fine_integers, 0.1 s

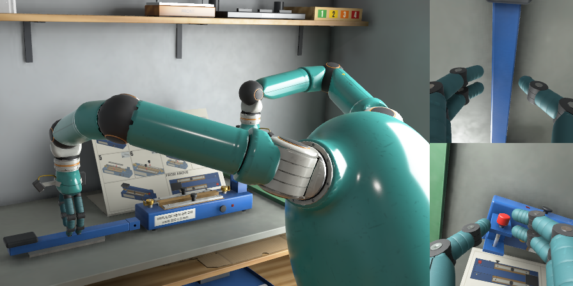R 417 -143 129, 0 0 -100, -4 100 0, 25, tips 0 -22 146, 12 21 146, -12 20 146. L 592 364 63, 0 0 -100, 95 -31 0, 42, tips 0 30 145, 12 -29 147, -12 -29 147. Base. Camera -426 1056 578, 61 -75 -24, -77 -64 2
41733,-14348,12927,-587,31401,-68,2488,0,-2163,14554,1152,2056,14648,-1151,2013,14643,59237,36439,6316,25409,18411,9,4216,0,3002,14544,1152,-2914,14663,-1152,-2935,14666,0,0,0

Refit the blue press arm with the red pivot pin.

41638,-14211,11102,-483,31390,73,1880,0,-1638,14445,1151,1636,14595,-1152,1643,14589,59374,36234,4229,25406,18407,24,3790,0,2874,14539,1151,-2761,14663,-1152,-2782,14667,-1,-2,0
